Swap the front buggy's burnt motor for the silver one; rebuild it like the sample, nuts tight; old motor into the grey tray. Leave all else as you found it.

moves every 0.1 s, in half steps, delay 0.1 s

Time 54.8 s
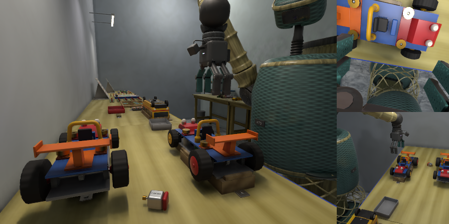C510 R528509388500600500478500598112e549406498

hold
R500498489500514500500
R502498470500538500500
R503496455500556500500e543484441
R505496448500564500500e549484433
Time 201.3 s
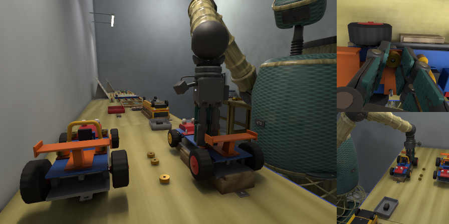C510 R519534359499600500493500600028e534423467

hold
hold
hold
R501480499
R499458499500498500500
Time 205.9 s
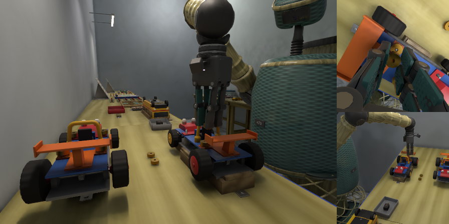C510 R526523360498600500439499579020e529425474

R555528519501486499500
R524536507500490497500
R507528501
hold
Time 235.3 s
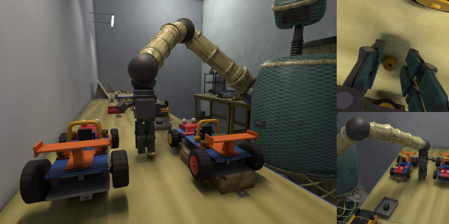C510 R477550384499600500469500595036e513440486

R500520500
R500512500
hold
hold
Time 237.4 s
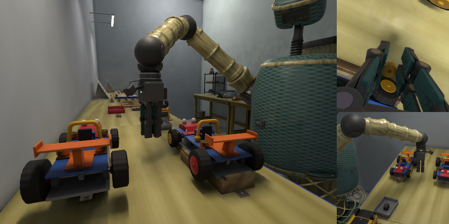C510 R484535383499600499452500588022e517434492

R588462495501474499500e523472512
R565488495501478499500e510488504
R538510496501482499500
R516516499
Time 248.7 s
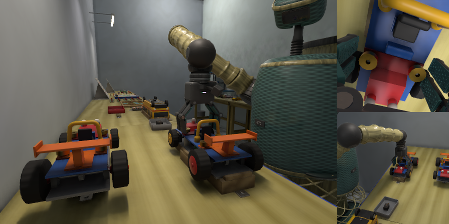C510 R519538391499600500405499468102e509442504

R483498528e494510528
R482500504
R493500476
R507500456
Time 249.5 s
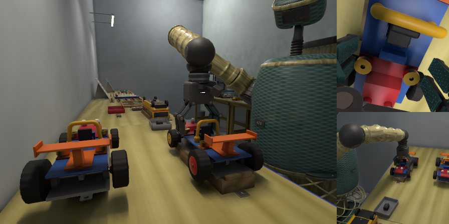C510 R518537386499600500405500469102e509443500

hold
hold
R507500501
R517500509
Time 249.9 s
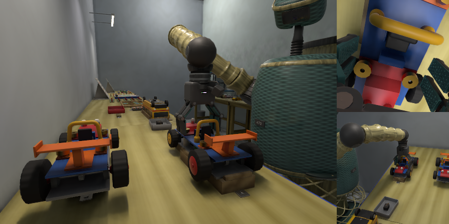C510 R519537385499600500405500469102e509443500

R510500524
R495498541e497500542
R488498551e495504552
R487500549e498504549
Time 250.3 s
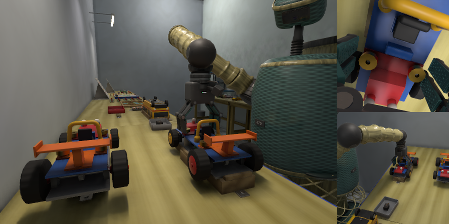C510 R518537392499600499405499468102e509443507

R483498528e498504530
R482498504e497504506
R492500477e497502477
R506502458e500500458
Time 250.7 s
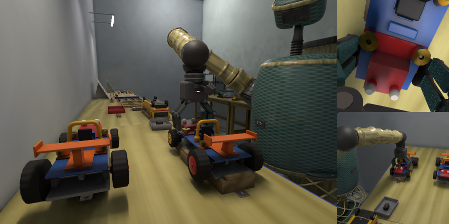C510 R515537395499600500405499469102e508444510

R512500449e502498451
R515500452e503498452
R519500473e503496472
R520500497
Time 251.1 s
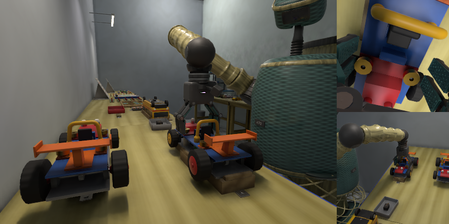C510 R519537386499600500405499469101e509443500

R508500523
R494500540
R488498551e498502552
R487498549e497506551
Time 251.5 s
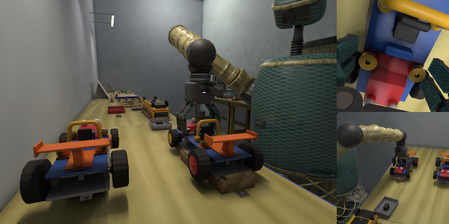C510 R518538392499600499405499468102e509443507

R483498528
R480498503
R492500474
R506502458
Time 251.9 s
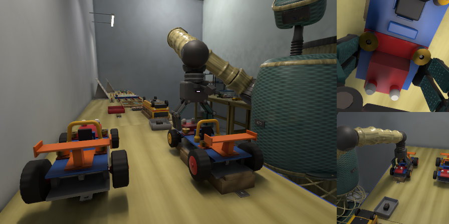C510 R516537394499600500405499468102e508443509

R513500451e499500450
R515500452e500502455
R519500473e503498472
R520500497
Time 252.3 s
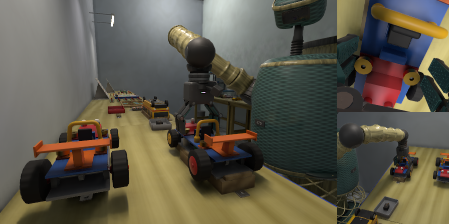C510 R519537386499600500405499469101e509443500

R510500524
R494500542
R488500551e497504551
R487498547e497506548
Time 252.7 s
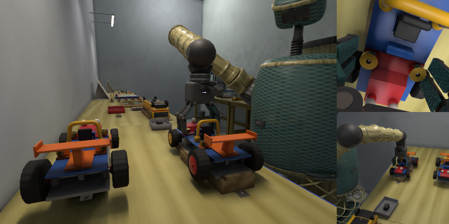C510 R518538393499600500405499468102e509443507

R483498525e497506528
R482500504
R492500477
R506500458
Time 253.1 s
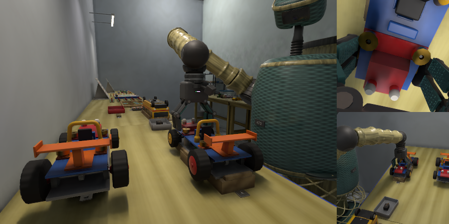C510 R515537395499600500405499469102e508444511

R513500448e502498448
R513500451e500500452
R519500473e503498472
R520500497
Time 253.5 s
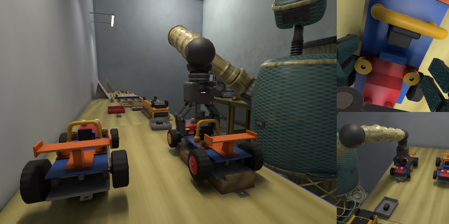C510 R519537386499600500405500469101e509443500

R510500524
R494500540
R487498549e497502551
R488498548e497504551
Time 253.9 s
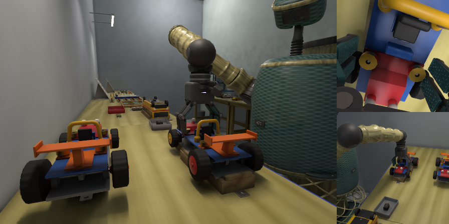C510 R519538391499600500405499468102e509442504

R483500528e497506528
R482500504e496506504
R492500477e497502477
R506500458e500498458
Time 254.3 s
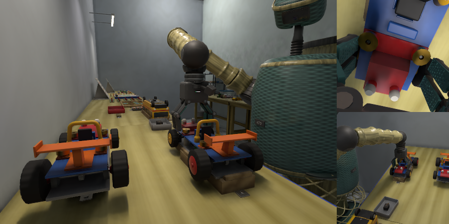C510 R515538395499600500405499469102e508444510

R513500448e503498449
R515500452e503498452
R519500473e504496473
R520500497e504494496
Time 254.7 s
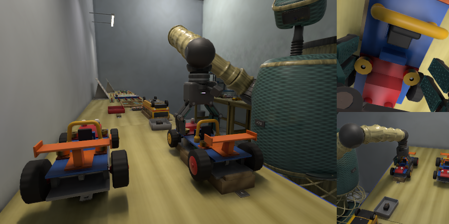C510 R519538386499600500405500469101e509443500

R510500524e503496523
R493498541e500498542
R487498549e498500549
R487498547e500500548
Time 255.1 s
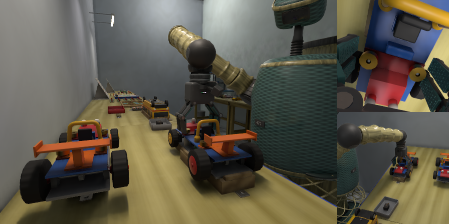C510 R519538391499600500405499469101e509443504

R483498525e497504528
R482498504e496506504
R492500477e497504477
R506502458e500500458
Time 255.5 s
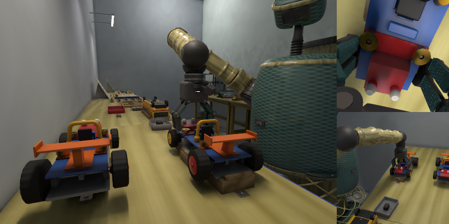C510 R515537394499600500405499468102e508444509

R515500449e502498448
R513500451e503498452
R507500470
R502500487
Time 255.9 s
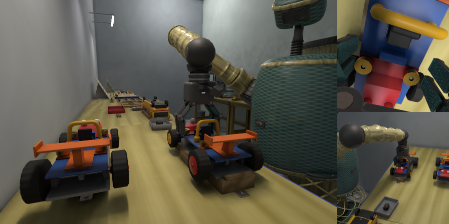C510 R518538385499600500405500469102e509444500

R497500497
hold
R499500499
R508500503
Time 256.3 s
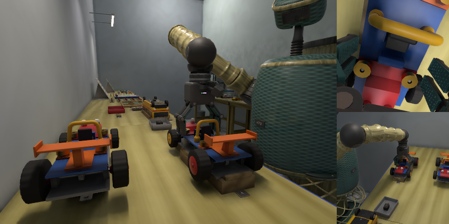C510 R518538385499600500405499469102e509443500

R517500509
R508500526
R493498541e497500542
R487498549e495504549
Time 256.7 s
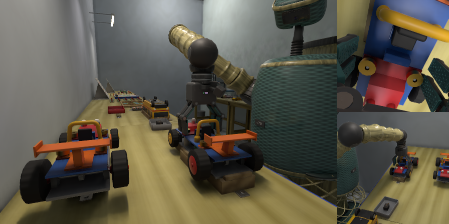C510 R519538388499600500405499469102e509442502

R488500548e498504547
R484500527e497504528
R480500503e496504504
R492500477e497502477
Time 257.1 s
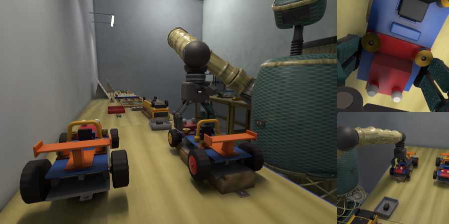C510 R515538396499600500405499469102e508444510

R507500459e500500458
R513500448e503498449
R515500452e503498452
R517500472e503496472
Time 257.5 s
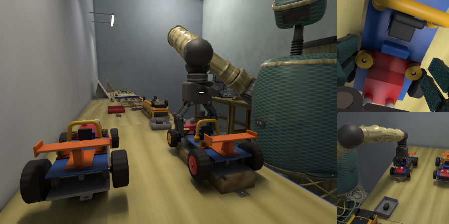C510 R518538387499600500405500469102e508444501

R520500497e504494496
R508500523e503496523
R493498541e500500542
R488498551e498500552
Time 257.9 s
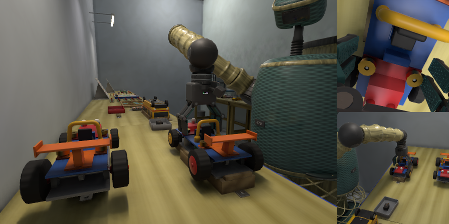C510 R519538390499600500405499469101e509443504

R487498547e500502548
R483498525e498504527
R482498504e497504506
R492500477e497502477
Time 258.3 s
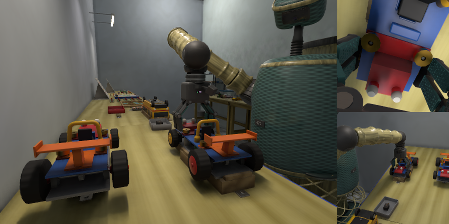C510 R516537396499600500405499469101e508444510

R506502458e499500456
R513500448e500498449
R515500452e503498452
R519500473e504496473
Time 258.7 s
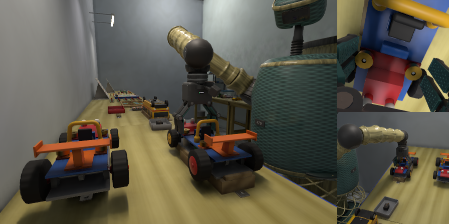C510 R518538388500600500405500468102e508444503

R520500497
R508500523
R493498541
R487498549e498502552
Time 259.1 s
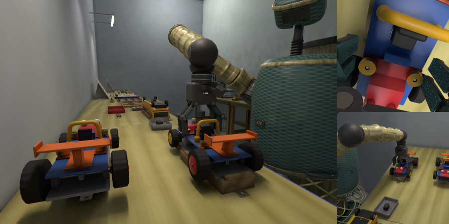C510 R519538388499600500405499469102e509443501

R488498548e497506548
R483500528
R482500504
R493500476
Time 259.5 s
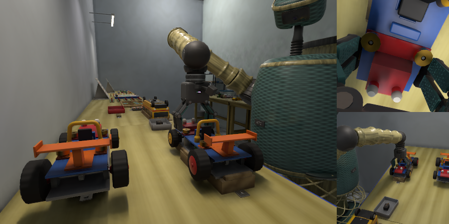C510 R516538396499600500405499469101e508444511

R506500458
R513500451e500500449
R515500452e499502453
R517500472
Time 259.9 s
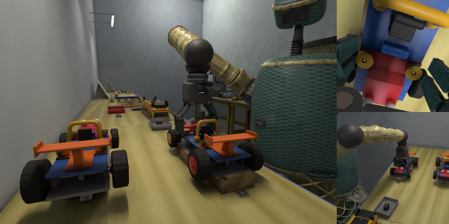C510 R518538388499600500405500468102e508443503

R518500496
R510500524
R494498542
R488498551e498504552
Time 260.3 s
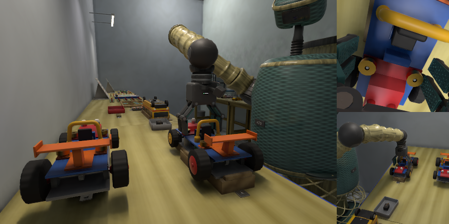C510 R520538388499600500405499468102e509443501

R487498547e497506548
R483500528e497506528
R482498507e497504506
R492500477e497502477
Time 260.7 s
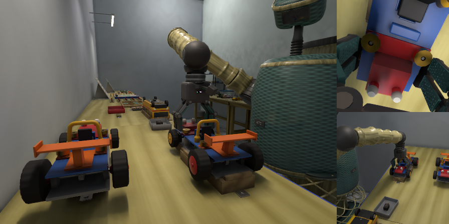C510 R516538396499600500405499469101e508444511

R506502458e499500456
R515500449e502498448
R515500452e503498452
R517500472e503496472
